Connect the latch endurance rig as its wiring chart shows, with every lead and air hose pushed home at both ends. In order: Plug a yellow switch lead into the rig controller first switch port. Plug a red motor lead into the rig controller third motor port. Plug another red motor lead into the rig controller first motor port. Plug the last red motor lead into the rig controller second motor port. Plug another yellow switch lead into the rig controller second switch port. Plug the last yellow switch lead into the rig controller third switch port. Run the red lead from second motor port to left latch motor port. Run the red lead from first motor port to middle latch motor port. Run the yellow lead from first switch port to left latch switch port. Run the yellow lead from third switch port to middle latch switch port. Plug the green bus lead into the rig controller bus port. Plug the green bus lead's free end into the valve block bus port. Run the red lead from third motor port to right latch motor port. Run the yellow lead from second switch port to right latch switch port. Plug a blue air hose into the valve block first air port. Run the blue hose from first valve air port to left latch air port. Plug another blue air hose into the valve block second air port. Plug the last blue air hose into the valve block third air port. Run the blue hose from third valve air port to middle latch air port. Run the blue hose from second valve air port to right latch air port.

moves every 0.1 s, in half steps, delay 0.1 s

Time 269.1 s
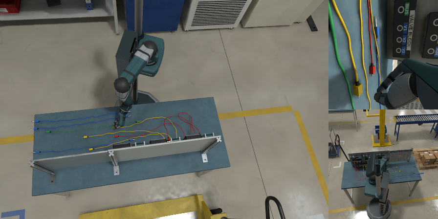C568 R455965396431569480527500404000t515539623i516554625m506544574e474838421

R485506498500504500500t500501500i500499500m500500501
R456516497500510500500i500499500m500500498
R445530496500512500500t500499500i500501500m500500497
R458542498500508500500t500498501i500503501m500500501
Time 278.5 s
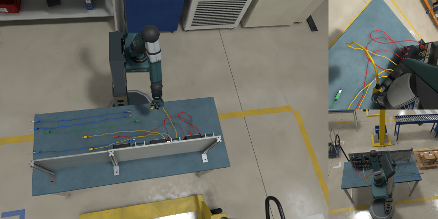C568 R527908416450584479587546481001t518536624i516558626m507545563e511771466

B477499552
Rt507534484i507465481 B483500540
B489500526
Rt515532485i506467481
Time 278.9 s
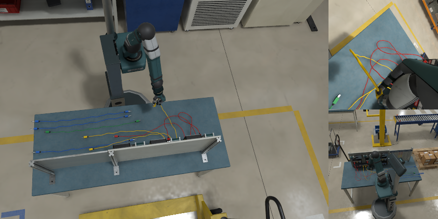C568 R529908422454584472589546495000t504538622i517556625m507545563e506771469

R503500500500500500500t519533484i506470482 B498500498
Rt519533486i505471483 B497500484
R499500499t522524490i503486491 B493500468
Rt511512494i500500501m500499500 B490501453
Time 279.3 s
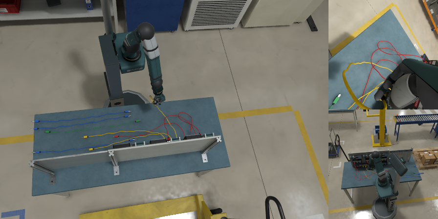C568 R528908422454584472588546495000t507557615i522528611m507546563e504771469

R496500498 B488501440
Rt506483510i495523514m500497512 B486501431
Rt504479510i495522513 B485501426
B484501422
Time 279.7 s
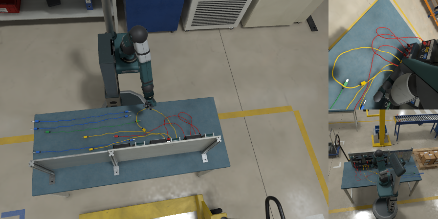C568 R510908412450584479586546480000t511557616i521531615m506546565e495771462

Rt506492504 B485502423
Rt506495503i498511505m500500498 B485501427
Rt506495503i499511505m500500497 B504500523
R501500501t506495502i499509504m500500497
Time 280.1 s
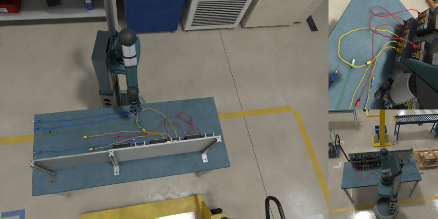C568 R484908404447584491580546462000t508551621i519539620m507544574e480771457

R510500502i500508503m500500497
Rm500500497
R486498497t505496502i500508504m500500497
Ri500508504
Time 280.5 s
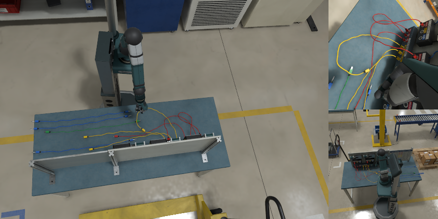C568 R497908408448584486583547470000t509550621i519540621m507544570e487771459

Rt504496502i501508504
hold
Rt503494503i500509503m500499502
Ri501508503m500499503
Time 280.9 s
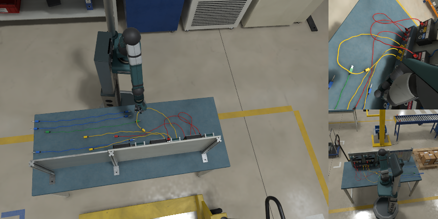C568 R496908407448584486583547470000t509549621i520543623m506544569e486771459

Rm500500504 B500500500
Rt503496501
Rm500500502
hold
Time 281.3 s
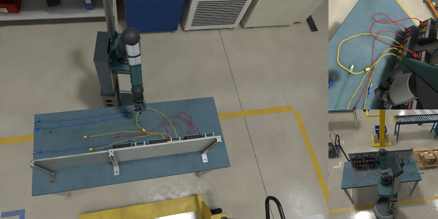C568 R495908407448584486583546470000t509547622i520547625m506544573e486771459

Rt502498501i500502501
Rt502500500i500501500
Ri501500500m500500499
Rt502501500i501499500m500500497 B501500498
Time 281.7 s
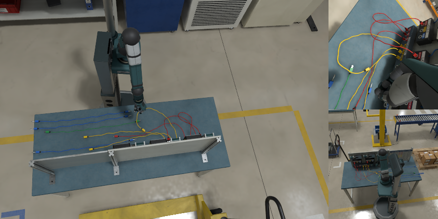C568 R495908407448584486583546470000t509546622i520548625m506543574e486771459

B504500487
Rm500500497 B509500470
Rt502498501i500502501 B514499453
R501500499t502497501i499503501m500500501 B518499441
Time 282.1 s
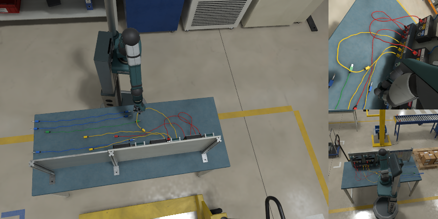C568 R493907406448584488582546466000t509547622i522547625m507543571e487771458

Ri499503501m500500503 B519499435
B520499434
Rt502500500i500501500 B519499437
Rt502501500i501500500 B516499446
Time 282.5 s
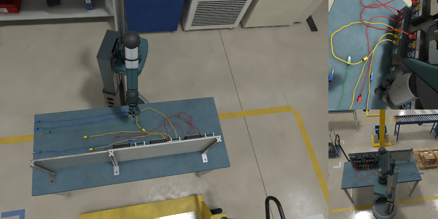C568 R484907400446584498574546452000t509545622i521548625m507543572e487771453

R500500500500500500500t502502500i501499500m500500499 B512499460
R499500501m500500497 B507500476
hold
Rt502497501i499502501m500500499
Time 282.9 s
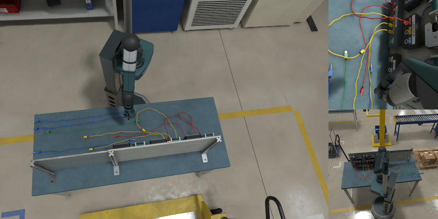C568 R477908398446584505568546443000t510547622i522548625m507543571e487771449

R500500500i499503501m500500502
Rt502498501i500502501m500500503
Rt502502499i500498499m500500501
Rm500500498
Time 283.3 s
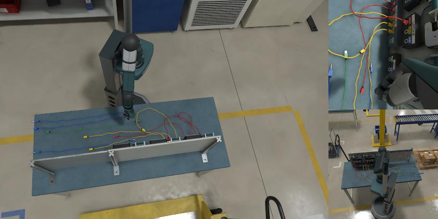C568 R477908398446584505568546443000t509545623i521549625m507543572e487771449

Rm500500497
Rt502501500i500499500
Rm500500498
hold
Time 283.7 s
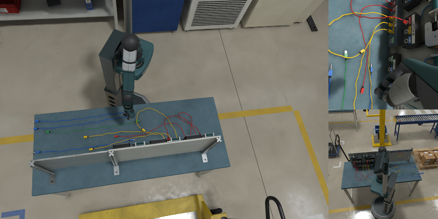C568 R477908398446584505568546443000t510546622i521548625m507543570e486771449

R500500500500502500500i501499500
R508502500495516494500t502499500i501500500m500500501
R515506502489534488500t501496501i500503501m500500504
R518516499485544484500t501492501i499508502m500500505
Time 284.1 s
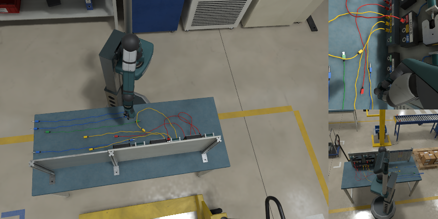C568 R478908398449586507564543436000t510545622i522547625m507543569e487771449

R519528497485548481500i499508502m500500504
R517536492484548480500t502495501
R513540491484546480500
R512544492485546478500t502499501i499505501
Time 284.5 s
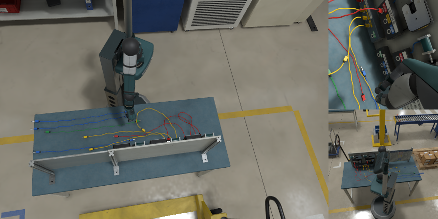C568 R482914397465593512543527414000t511538623i521551626m507543574e487773445

R512546492484546477500
R513546493483546475500t502500500i499505500
R512546495484546474500i499505500
R510546496484544474500i499505500
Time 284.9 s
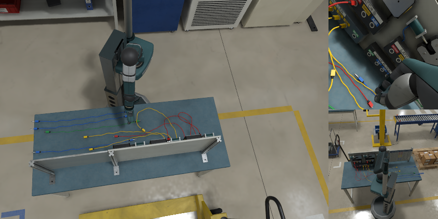C568 R485924395486599510514512402000t513538624i519551626m507543574e486781434

R508548500484544474500i499505500
R508550506484542471500t501500500i498505500
R508550509484542471500t502500501i498505500
R507548513483542470500i498505500
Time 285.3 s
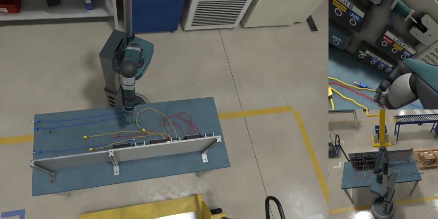C568 R488935395508600500483501401000t514538624i518551626m507543574e485792423

R505550517484542468500i499505500
R505552523483540467500i499504500
R505552526483538467500i499504500
R506552530483538467500i499504500
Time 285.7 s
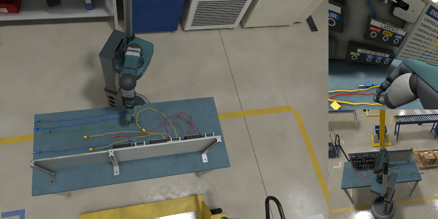C568 R490945398528594482454497411000t515537625i517551626m507543574e484810411

R504552534483538464500i499505500
R501550537484534465500i499505500
R501546534484530468500i499505500
R500530524490520480500i499504500
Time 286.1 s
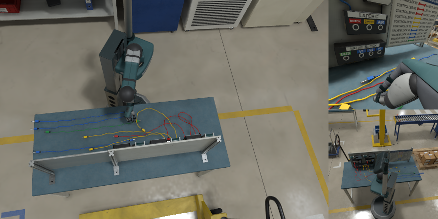C568 R492955405544582463433502426000t515537625i517552626m507543574e483834404

Ri500504500
Ri500504500
R500500500500500500500i499504500
Ri499505500
Ri499505500
Ri499505500
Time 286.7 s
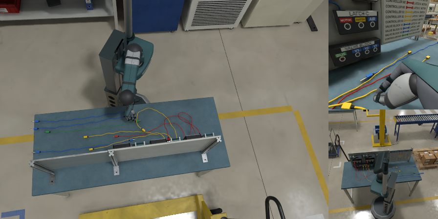C568 R492958407546578457429504430000t515537625i517552626m507543574e483843403

Ri500504500
Ri500504500
Ri499504500
Ri499504500
Ri499505500
Ri499505500
Ri499505500
Ri500504500
Ri500504500
Ri500504500
Ri499504500
Ri499505500
Ri499505500
Ri499505500
Ri500504500
Ri500504500
Ri500504500
Ri499505500
Ri499505500
Ri499505500
Ri499504500
Ri500504500
Ri500504500
R509502495500496500500i500504500
R529506479500490500500i499505500
R545514467500484500500i499505500
R551524464501482501500i499505500
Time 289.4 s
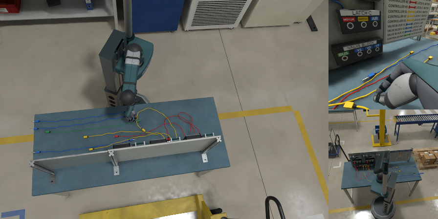C568 R494958405548577459431504428000t515537625i517551626m507543574e485843403

R545534469501486501500i499504500
R529542481500492500500i500504500
R514548492500496500500i500504500
R506550497i500504500
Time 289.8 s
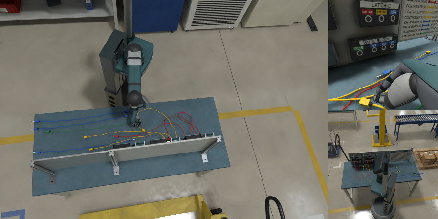C568 R503965399552578464439504421000t515537625i517551626m507543574e494846403

R501542499i499505500
R500522500i499505500
Ri499505500
Ri500504500
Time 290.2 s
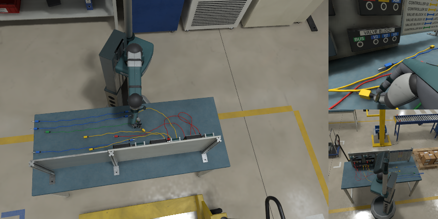C568 R504974398552578465439504421000t515537625i517551626m507543574e495854403

Ri500504500
Ri499504500
Ri499505500
Ri499505500
Ri500505500
Ri500504500
Ri500504500
Ri499504500
Ri499505500
Ri499505500
Ri500505500
Ri500504500
Ri499504500
Rt500496500i499509500
R500498500t500491500i498518501
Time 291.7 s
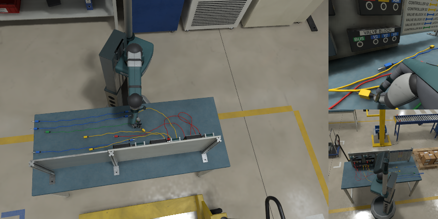C568 R504973398552578465439504421000t515537625i517552626m507543574e495854403

R499500501i499513500
R499510501i499507499
R501520499
R507520496500498500500
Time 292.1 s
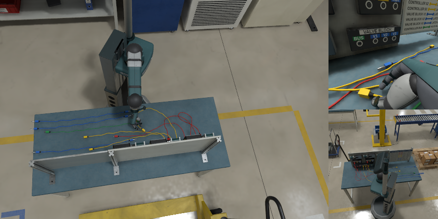C568 R504975398552578465439504421010t515529625i515566626m507543574e494854403

R513514491500496500500t500499500
R519508488500494500500
R522502485500494500500
R523500484500494500500
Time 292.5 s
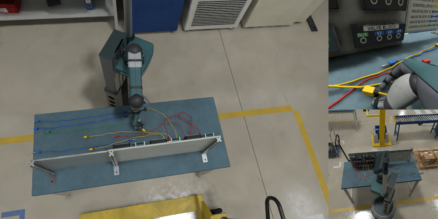C568 R507977396553578466442504419011t515528625i515565625m507543574e497857404

R523500484500494500500
hold
hold
Rt500503500i500499501
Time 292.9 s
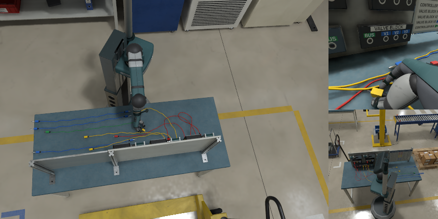C568 R510977394554578468444504417011t515528625i515566625m507543574e500855404

Rt500506500i500496501
Rt500506500i500495500
R501500499t500506500i501493500
Rt500505500i501493500
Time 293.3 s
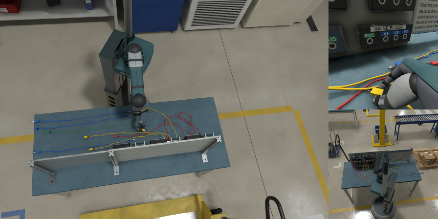C568 R510977394554578468444504417004t515533625i515562626m507543574e500855404

Rt500502499i501497499
Rt501513495i502487495m500500498
Rt502523490i504478489m500500497
Rt503528487i505473487m500500497
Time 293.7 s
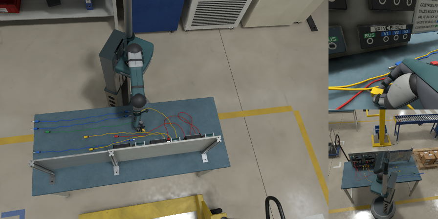C568 R510977394554578468444504417001t515535624i516559626m507543573e500855404

R500486500t503527488m500500497
R500466500m500500497
R500450500m500500497
R500446500m500500497
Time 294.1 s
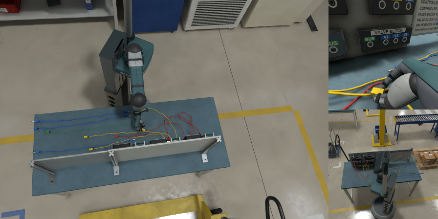C568 R510973394554578468444504417000t515536624i516558625m507544569e500852404

R501460501
Rm500500497
hold
Rm500500497
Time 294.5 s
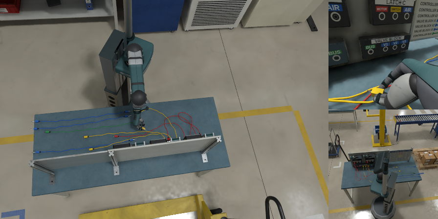C568 R510966394554578468444504417000t515536624i516558625m507544566e500844404

hold
hold
R513472493515508489500m500501499
R527444488531514480500t504532485i506469484
R535426487541518479500t505533484i507468483
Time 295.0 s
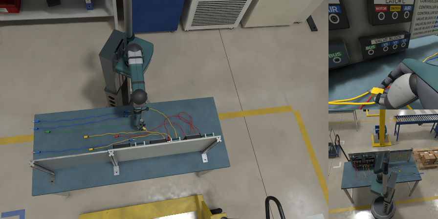C568 R512962393557577471442513420000t515536624i516558625m507544563e501840404

R539420492542522481500
R541410495543522482500
R545402499543522488500t505533483
R548398505540522490500
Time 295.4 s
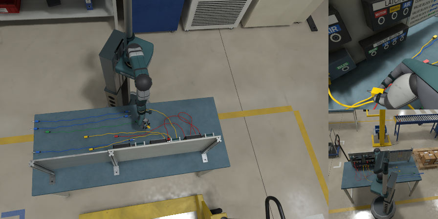C568 R521945392564575484434543438000t515536624i516558625m507545563e506811412

R549396512537520493500
R547396519534520496500
R549398523530520497500
R554404532524520497500
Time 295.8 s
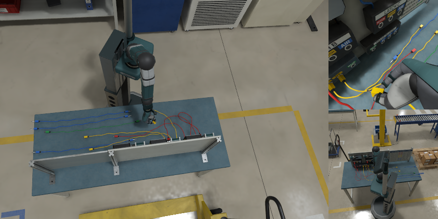C568 R530923395566575493429559462000t515537624i516559625m507545563e508785432

R562414541517518495500
R573432550510514493500
R581450553505510490500
R591470555499508487500
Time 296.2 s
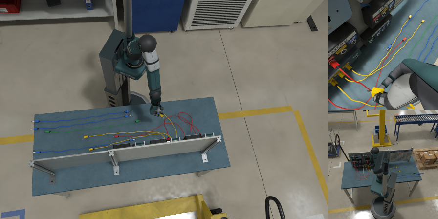C568 R543907403568573492428565477000t515537624i516559625m507545563e508772451

R598484556496506484500
R605494555497506481500
R608500553497506479500
R613504546495508474500
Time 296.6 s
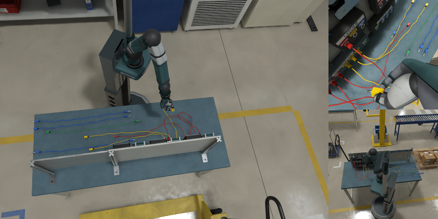C568 R563903413576564486435573480000t515537624i516559625m507545563e514770459

R612510533494510470500
R604526507496520466500
R591542481500530462500
R574556454503536462500
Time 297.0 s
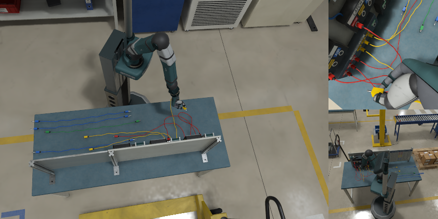C568 R584906416585546475450585484000t515537624i516559625m507545563e526776459

R556562437504538463500
R544566427504538466500
R537566422503536468500
R527558423503530473500
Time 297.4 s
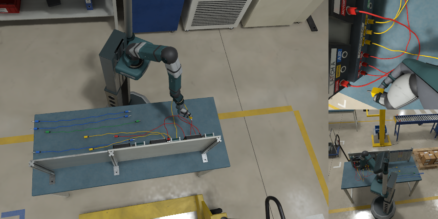C568 R596919402584525453470595498000t515537624i516559625m507545563e541791448

R520548427502522482500
R514538433499514490500
R511532435497510494500
R508528438497508497500
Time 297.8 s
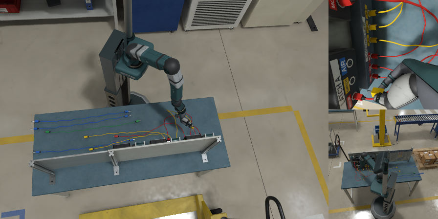C568 R600928387579516441481598502000t515537624i516559625m507545563e546806439

R508524444497508497500
R503516465
hold
hold
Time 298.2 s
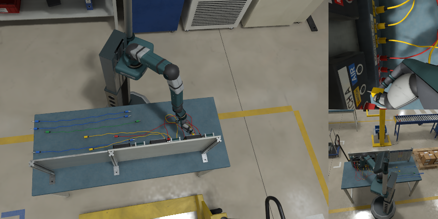C568 R602932377577514438483599501000t515537624i516559625m507545563e546814434

hold
hold
hold
hold
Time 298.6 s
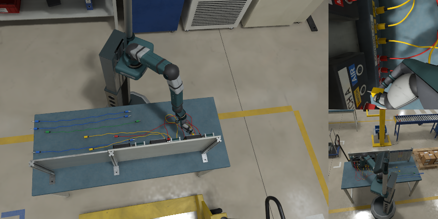C568 R602932377577514438483599501000t515537624i516559625m507545563e546814434

hold
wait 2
R503502489
R505502479500502500500
R505502479
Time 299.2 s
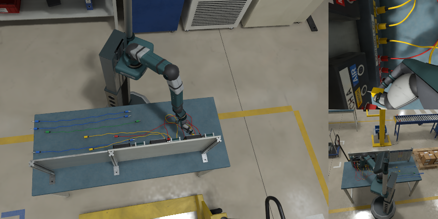C568 R602932376577514438483599501000t515537624i516559625m507545563e546814434

R504500483500502500500
hold
hold
R502500496
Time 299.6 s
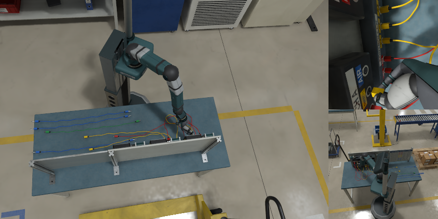C568 R602932374576514437483599501000t514537623i516559625m507545563e546815433

hold
hold
R505494487509500510500
R505490479519500521500
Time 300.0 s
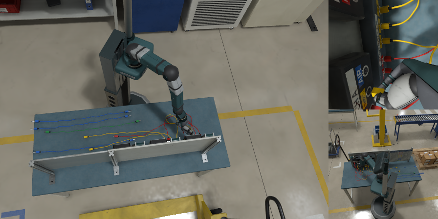C568 R602932373576515437482598502000t514537623i516559625m507545563e546815433

R505488473517500522500t508532484i507467482
R505490471511500515500
R508492473504500507500
hold
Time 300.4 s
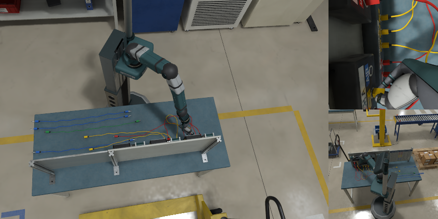C568 R602931371573532440469594512000t512538623i516560625m507545563e544812433

R505496485500500500500t507531485
hold
hold
R503498492
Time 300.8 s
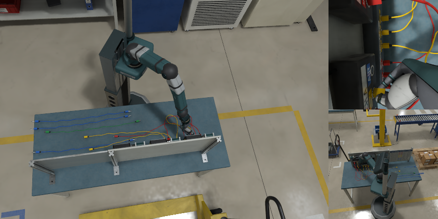C568 R602931370573533440468594513000t511538623i516560625m507545563e544812433

R500500497500500500500t506524490i505473488
R499500499t502509497i502490497
Rt500499500i500501500
R500500497t500497500i499503500
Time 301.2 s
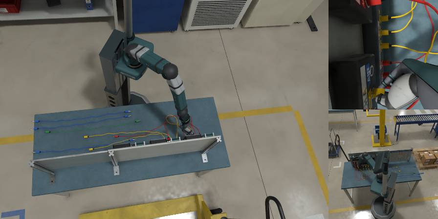C568 R602931371573533440468594513000t511537623i516560626m507545563e544811433

Rt500496500i499505500
Rt502492500i499506499m500499505
Rt504493501i500504500m500499504
Ri500501500m499499508
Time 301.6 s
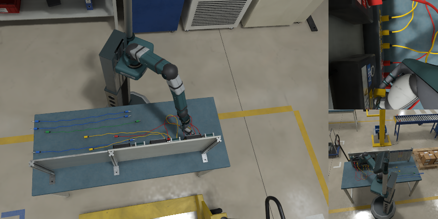C568 R602931370573533440468594513009t512531623i515566625m507544566e544811433

hold
Rm500501504
Ri500499500m500500502
Rm500500502
Rm500500502
